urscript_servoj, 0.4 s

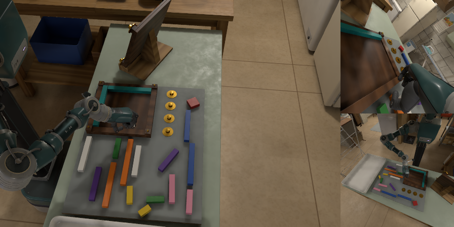R joints 67 52 -97 120 23 -53 53, 490 -81 70, 18 -10 -98, 82 57 9, 18, tips 17 24 107, 17 70 108, 6 44 74, -10 40 66, -22 39 60. Torso joints 732. Base. Camera 740 -774 1144, -6 59 -81, 99 10 -1
servoj([1.1618, 0.9030, -1.6907, 2.0984, 0.3986, -0.9267, 0.9247])
rq_move(207)
set_thumb([0.017, 0.024, 0.107])
set_index([0.017, 0.070, 0.108])
set_middle([0.006, 0.044, 0.074])
set_ring([-0.010, 0.040, 0.066])
set_little([-0.022, 0.039, 0.060])
set_torso([0.732])
set_base([0.000, 0.000, 0.0000])

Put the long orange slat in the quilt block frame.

servoj([1.0326, 1.0659, -1.5955, 2.1124, 0.2280, -0.8913, 1.1906])
set_middle([0.006, 0.044, 0.075])
set_ring([-0.010, 0.040, 0.065])
set_little([-0.021, 0.039, 0.059])
set_base([0.000, 0.000, 0.0001])
